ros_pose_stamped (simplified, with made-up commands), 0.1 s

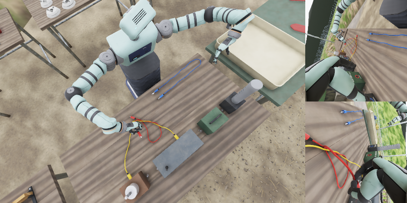R 626 -299 107, 48 0 -88, 0 100 0, 0, tips 15 30 91, 16 45 92, 6 37 56. L 550 348 251, 34 0 -94, 0 100 0, 81, tips 13 10 103, 18 -89 104, 3 -90 105. Base. Camera 816 -220 944, -35 11 -93, 53 84 -10
right_pose: {position: {x: 0.6259, y: -0.2991, z: 0.1071}, orientation: {x: -0.001, y: 0.969, z: 0.000, w: 0.247}}
right_gripper: {position: 0.0000}
right_thumb: {thumb_x: 0.0146, thumb_y: 0.0301, thumb_z: 0.0909}
right_index: {index_x: 0.0162, index_y: 0.0452, index_z: 0.0922}
right_middle: {middle_x: 0.0055, middle_y: 0.0370, middle_z: 0.0558}
left_pose: {position: {x: 0.5505, y: 0.3476, z: 0.2506}, orientation: {x: -0.001, y: 0.985, z: 0.001, w: 0.172}}
left_gripper: {position: 0.0806}
left_thumb: {thumb_x: 0.0127, thumb_y: 0.0103, thumb_z: 0.1033}
left_index: {index_x: 0.0178, index_y: -0.0890, index_z: 0.1043}
left_middle: {middle_x: 0.0034, middle_y: -0.0895, middle_z: 0.1052}
base: {forward: 0.0000, left: 0.0000, turn_left: 0.000}

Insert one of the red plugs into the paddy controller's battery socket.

right_pose: {position: {x: 0.6231, y: -0.2996, z: 0.1098}, orientation: {x: -0.001, y: 0.968, z: -0.001, w: 0.249}}
right_thumb: {thumb_x: 0.0149, thumb_y: 0.0337, thumb_z: 0.0896}
right_index: {index_x: 0.0167, index_y: 0.0409, index_z: 0.0900}
right_middle: {middle_x: 0.0055, middle_y: 0.0370, middle_z: 0.0553}
left_pose: {position: {x: 0.5471, y: 0.3475, z: 0.2530}, orientation: {x: -0.001, y: 0.985, z: 0.000, w: 0.173}}
base: {forward: 0.0389, left: -0.0154, turn_left: 0.071}
